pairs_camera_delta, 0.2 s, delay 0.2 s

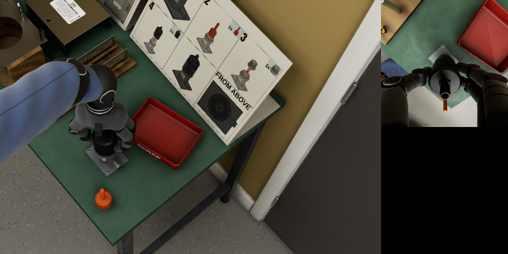R -203 28 1379, -8 43 90, 99 10 4, 46, tips 0 -35 176, 15 32 178, -15 33 178. Base. Camera 1376, 8 -43 -90

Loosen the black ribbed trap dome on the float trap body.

position x=+2 y=-2 z=-3 rotation rx=+2.6 ry=-13.4 rz=-27.9 grip=-15 thumb thumb_x=+0 thumb_y=+24 thumb_z=-8 index index_x=+0 index_y=-17 index_z=-5 middle middle_x=+0 middle_y=-18 middle_z=-5 | base forward=+0 left=+0 turn_left=+0.0
